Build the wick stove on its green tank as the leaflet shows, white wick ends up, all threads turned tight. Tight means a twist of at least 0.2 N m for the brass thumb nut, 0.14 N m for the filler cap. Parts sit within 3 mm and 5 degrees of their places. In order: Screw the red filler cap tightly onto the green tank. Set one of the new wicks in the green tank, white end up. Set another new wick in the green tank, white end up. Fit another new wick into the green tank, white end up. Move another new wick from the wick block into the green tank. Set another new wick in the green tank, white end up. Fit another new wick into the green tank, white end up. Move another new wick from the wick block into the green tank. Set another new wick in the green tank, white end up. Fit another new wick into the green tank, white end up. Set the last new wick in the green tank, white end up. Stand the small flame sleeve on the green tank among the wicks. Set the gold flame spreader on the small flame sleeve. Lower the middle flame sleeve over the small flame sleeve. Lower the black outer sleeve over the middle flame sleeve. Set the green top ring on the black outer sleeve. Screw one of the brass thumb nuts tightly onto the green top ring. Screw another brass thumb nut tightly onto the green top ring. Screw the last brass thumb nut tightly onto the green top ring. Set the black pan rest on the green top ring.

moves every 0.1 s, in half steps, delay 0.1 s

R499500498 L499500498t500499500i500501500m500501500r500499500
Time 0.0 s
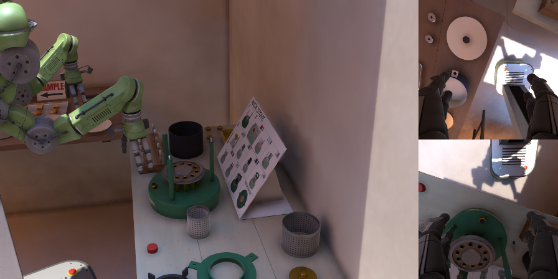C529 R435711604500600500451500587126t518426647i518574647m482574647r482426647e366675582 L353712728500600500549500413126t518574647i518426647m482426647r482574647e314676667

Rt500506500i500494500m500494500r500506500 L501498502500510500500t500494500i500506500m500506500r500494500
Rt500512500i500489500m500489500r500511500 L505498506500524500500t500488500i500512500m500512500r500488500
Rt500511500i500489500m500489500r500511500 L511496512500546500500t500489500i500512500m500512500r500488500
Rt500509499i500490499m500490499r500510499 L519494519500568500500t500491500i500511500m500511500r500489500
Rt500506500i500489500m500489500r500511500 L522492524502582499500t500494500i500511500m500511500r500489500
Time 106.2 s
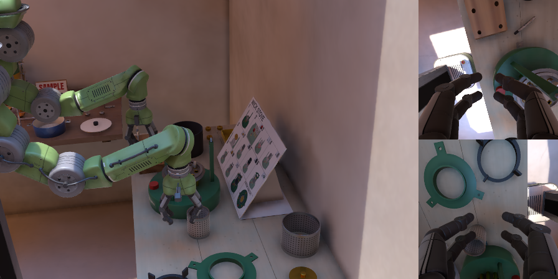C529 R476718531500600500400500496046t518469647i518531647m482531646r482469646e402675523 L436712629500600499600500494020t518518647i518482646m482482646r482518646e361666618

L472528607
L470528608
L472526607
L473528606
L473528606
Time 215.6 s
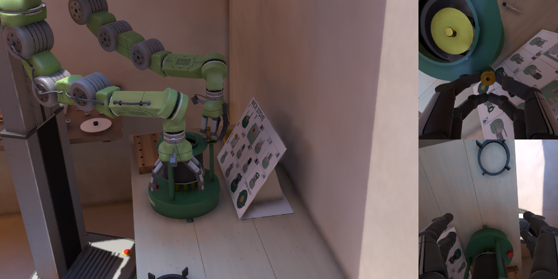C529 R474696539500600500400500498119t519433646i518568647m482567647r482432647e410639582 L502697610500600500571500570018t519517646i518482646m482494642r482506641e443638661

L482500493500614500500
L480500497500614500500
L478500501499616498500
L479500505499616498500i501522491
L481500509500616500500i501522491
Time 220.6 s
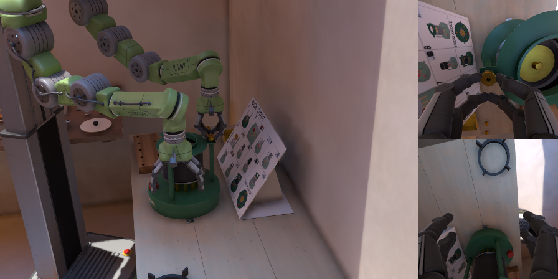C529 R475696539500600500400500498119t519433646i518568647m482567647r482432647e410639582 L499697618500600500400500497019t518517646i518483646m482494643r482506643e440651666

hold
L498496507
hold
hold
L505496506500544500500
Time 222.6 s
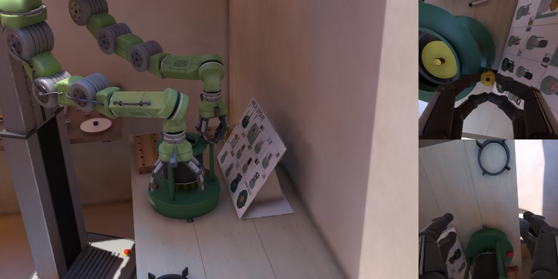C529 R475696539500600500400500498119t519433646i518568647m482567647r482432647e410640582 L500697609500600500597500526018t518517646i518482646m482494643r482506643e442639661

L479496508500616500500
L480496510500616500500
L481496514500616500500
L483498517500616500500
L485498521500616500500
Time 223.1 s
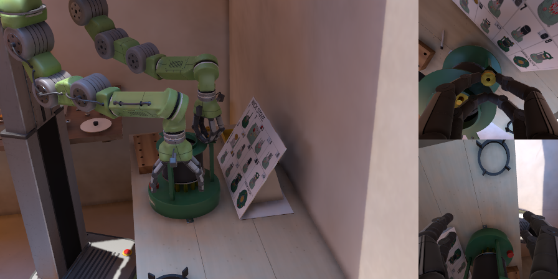C529 R475696539500600500400500498119t519433646i518568647m482567647r482432647e410639582 L496697611500600500564500423018t518517646i518483646m482494643r482506643e438642663

L489496523500614500500
L494498522500614500500
Re505500496 L496498522500614500500e498482511
L500496524500616500500
L504498522500616500500t500487495i500517493m500509496r500491496
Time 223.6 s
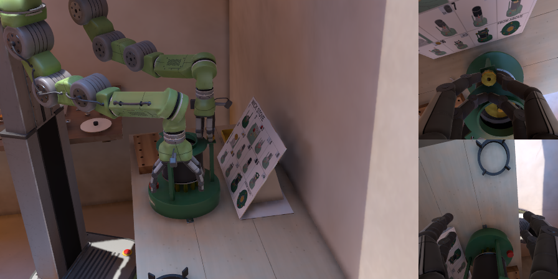C529 R475695539500600500400500498119t519433646i518568647m482567647r482432647e410639582 L495697615500600500466500406018t518518647i518483646m482494643r482506643e436639666

L507498520499614498500t500495499i500506498m500503499r500497499
L507496517499600498500t500501500i500499500m500499500r500501500
L500496507500524500500t500501500i500499500m500499500r500501500e506504498
Re502492499 L492498499500440500500t500501500i500498500m500498500r500502500
L487496489500394500500t500501499i500498500m500498500r500502500
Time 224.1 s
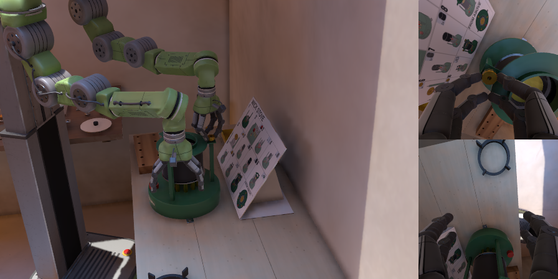C529 R474696539500600500400500498119t519433646i518568647m482567647r482432647e410640582 L496697617500600500425500434022t518520647i518482646m482493643r482507643e436638668

L489492485500384500500t500505499i500494500m500492501r500508501
L492494486500384500500t500506499m500487502r500513502
L497492485500384500500t500505500m500487503r500513503
L501494487500384500500t500501500i500498500m500490502r500510502
L503496488500384500500t500498500
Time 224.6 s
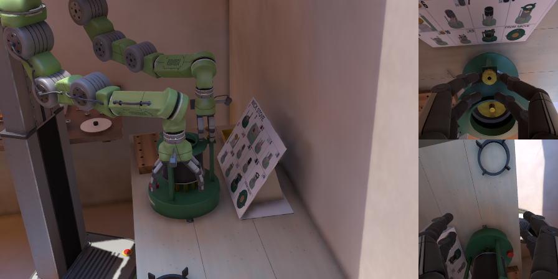C529 R474696539500600500400500498119t519433646i518568647m482567647r482432647e410639582 L495696613500600500518500402035t518527647i518476647m482480646r482520646e436641665

L506498488500386500500m500497501r500503501
L509498491500386500500t500499500
L511498495499384498500m500499500
L513500498499384498500m500499500r500501500
L514498499500384500500
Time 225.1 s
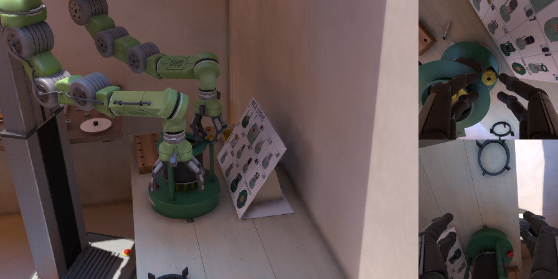C529 R475696539500600500400500498119t519433646i518568647m482567647r482432647e410639582 L497696610500600500594500465033t518525646i518475647m482476647r482524647e439641661

L515496504498384501500
L513496508499384498500
L513498511499386498500
L511498515500386500500
L509496519500384500500
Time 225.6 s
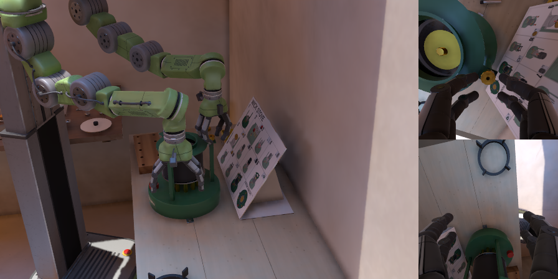C529 R475696539500600500400500498119t519433646i518568647m482567647r482432647e410639582 L502696610500600500578500563033t518525647i518475647m482475646r482525647e442639661

L505498521500384500500
L503498520500386500500
L498498521500386500500
L495498521499384498500
L491502521500384500500
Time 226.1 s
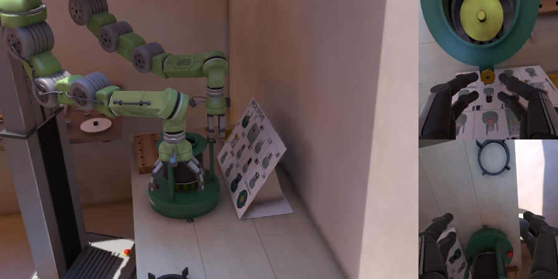C529 R475696539500600500400500498119t519433646i518568647m482567647r482432647e410639582 L503696614500600500485500599033t518525647i518475647m482475646r482525647e443641663

L487502519498386501500
L486504518500386500500
L483504515500386500500t500497500i500503500m500503500r500497500
L481502511500384500500t500492500i500508500m500508500r500492500
L480500507500392500500t500493500i500506500m500506500r500494500
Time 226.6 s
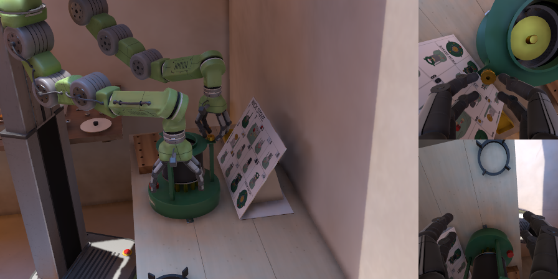C529 R474696539500600500400500498119t519433646i518568647m482567647r482432647e410639582 L501697618500600500407500537031t518523646i518477647m482477647r482524647e441649665

L486498505500430500500t500495499i500508498m500507498r500492498
Lt500491496i500515494m500514494r500485494
Lt500485494i500523491m500521491r500479491
Lt500485494i500522491
L498496504500508500500t500484494i500523491m500511496r500489496
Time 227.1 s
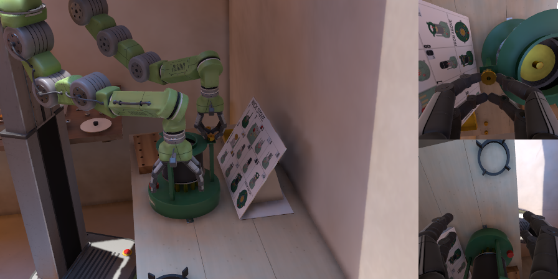C529 R475696539500600500400500498119t519433646i518568647m482567647r482432647e410639582 L499697618500600500400500497019t518518646i518483646m482494641r482506641e440651666

L504496502500546500500i500522491
L510496500500588500500
L513496498500610500500
L512496493499614498500
L509498491497616500500
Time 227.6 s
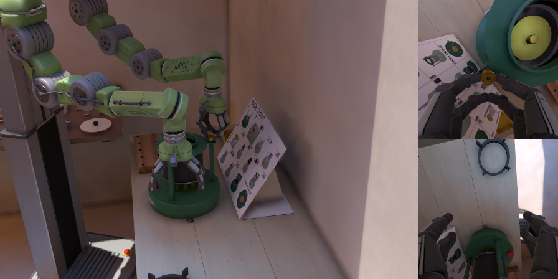C529 R475696539500600500400500498119t519433646i518568647m482567647r482432647e410639582 L502697618500600501417499556018t518517646i518482646m482494642r482506642e441648665

L507496490500616500500
L503498488500616500500
L498498487500616500500
L493496488500616500500
L492498489500616500500
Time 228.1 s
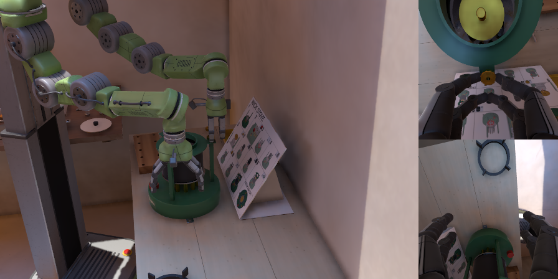C529 R475696539500600500400500498119t519433646i518568647m482567647r482432647e410639582 L504697613500600500506500600018t518517646i518482646m482494642r482506642e443642663

L487498489500616500500
L484496492500616500500
L482498496500614500500
L480498500500614500500
L480498503500616500500
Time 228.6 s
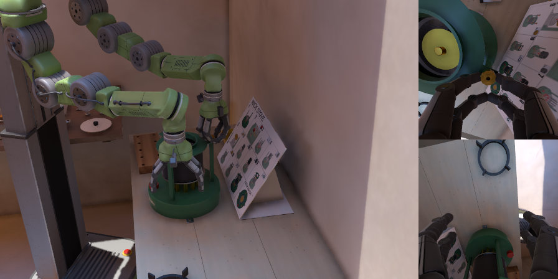C529 R475696539500600500400500498119t519433646i518568647m482567647r482432647e409639582 L501697609500600500593500536018t518517646i518482646m482494642r482506642e442639661

L478498506500616500500
L478498511500616500500
L481498514500614500500
L483498517500614500500
L484498519500614500500
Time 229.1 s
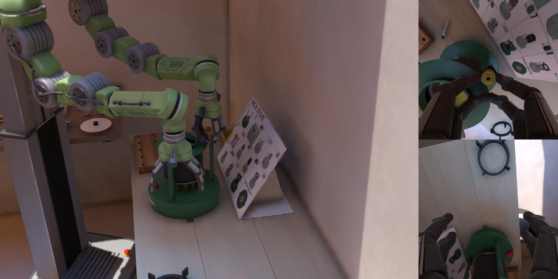C529 R474696539500600500400500498119t519433646i518568647m482567647r482432647e410639582 L496697610500600500584500446018t518517646i518483646m482494642r482506642e439641662

L488498521502616499500
L492498523500616497500
L496498525500616500500
L499498526500614500500
L503498525500614500500
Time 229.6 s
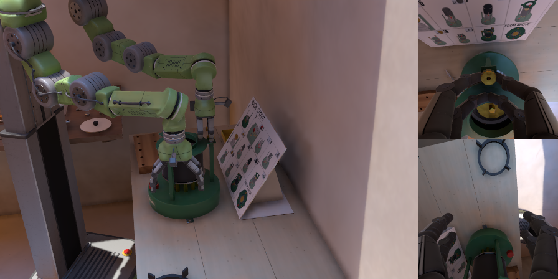C529 R474695539500600500400500498119t519433646i518568647m482567647r482432647e410639582 L494697614499600500496500400018t518517646i518483646m482494642r482506642e436642665

L506498522500614497500t500488495i500517493m500508496r500493496
L510498520500614497500t500496499i500506498m500503499r500497499
L512496516500600500500t500501500i500499500m500499500r500501500
L502498506500524500500t500501500i500499500r500501500
L492498496500440500500t500501499i500498500m500498500r500502500
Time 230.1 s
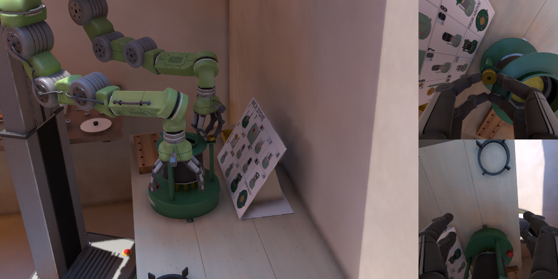C529 R474695539500600500400500498119t519433646i518568647m482567647r482432647e410639582 L496697618500600500418500443022t518520647i518482646m482493642r482507643e436638667

L486496491500394500500t500501499i500497500m500498500r500502500
L489492488500384500500t500505500i500494500m500492501r500508501
L492492489500384500500t500506500i500494500m500487503r500513503
L495492486500384500500t500504500i500496500m500487503r500513503
L499496486500384500500t500501500m500490503r500510503
